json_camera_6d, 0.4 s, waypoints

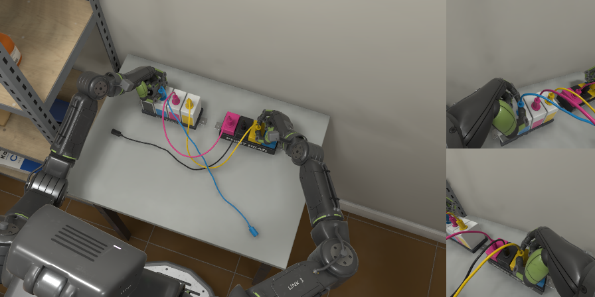R 96 -56 1427, -63 15 76, 17 -93 33, 4, tips 18 33 107, 19 58 109, 7 45 63, -11 43 55, -22 42 51. L -173 -158 1427, 56 48 67, -39 87 -30, 4, tips 19 -33 106, 19 -58 108, 7 -45 62, -10 -43 55, -22 -42 51. Base. Camera 1378, 1 -38 -93
{"right": {"position": [0.096, -0.056, 1.427], "rotation": [-0.757, -0.335, -0.562, 0.169, -0.930, 0.326], "gripper": 0.004, "thumb": [0.018, 0.033, 0.107], "index": [0.019, 0.058, 0.109], "middle": [0.007, 0.045, 0.063], "ring": [-0.011, 0.043, 0.055], "little": [-0.022, 0.042, 0.051]}, "left": {"position": [-0.173, -0.158, 1.427], "rotation": [0.730, 0.087, -0.678, -0.386, 0.871, -0.305], "gripper": 0.004, "thumb": [0.019, -0.033, 0.106], "index": [0.019, -0.058, 0.108], "middle": [0.007, -0.045, 0.062], "ring": [-0.010, -0.043, 0.055], "little": [-0.022, -0.042, 0.051]}, "base": [0.000, 0.000, 0.000]}

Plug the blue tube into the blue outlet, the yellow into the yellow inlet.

{"right": {"position": [0.096, -0.055, 1.428], "rotation": [-0.757, -0.335, -0.561, 0.169, -0.930, 0.327], "gripper": 0.000, "thumb": [0.019, 0.049, 0.097], "index": [0.022, 0.041, 0.096], "middle": [0.007, 0.045, 0.063], "ring": [-0.011, 0.043, 0.056], "little": [-0.021, 0.041, 0.051]}, "left": {"position": [-0.173, -0.156, 1.429], "rotation": [0.730, 0.086, -0.678, -0.386, 0.870, -0.306], "gripper": 0.000, "thumb": [0.019, -0.045, 0.100], "index": [0.022, -0.043, 0.098], "middle": [0.007, -0.045, 0.063], "ring": [-0.010, -0.043, 0.056], "little": [-0.022, -0.042, 0.051]}, "base": [0.000, 0.000, 0.000]}
